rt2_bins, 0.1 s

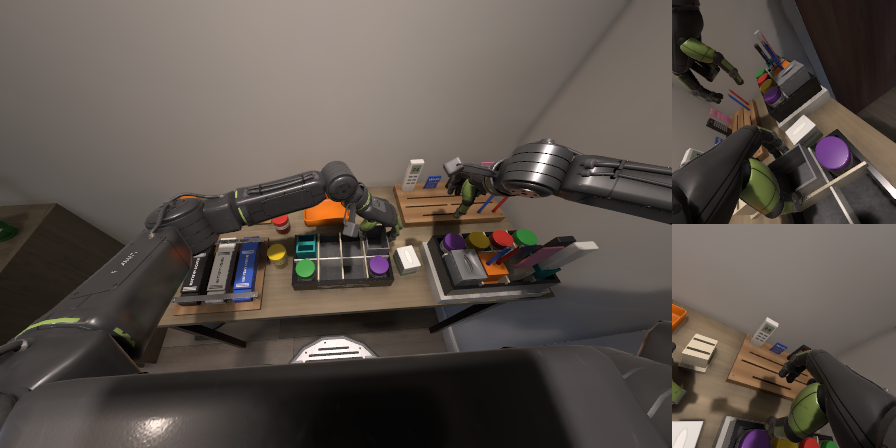R 427 -319 201, 0 0 -100, 97 -25 0, 57, tips 15 11 125, 24 83 126, 6 83 126, -10 40 66, -22 39 59. L 400 -136 100, -1 0 -100, 2 100 0, 53, tips 15 -12 125, 24 -80 126, 7 -80 125, -10 -42 56, -22 -42 51. Base. Head -3 56. Camera 94 -7 620, 56 -3 -83, -6 -100 0

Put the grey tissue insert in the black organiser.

0 128 128 128 128 128 128 104 128 128 128 128 128 128 128 128 128 128 128 128 128 128 128 129 128 123 128 128 128 154 128 128 128 128 128 128 128 128 128 128 128 128 128 128 128 128 128 128 128 128
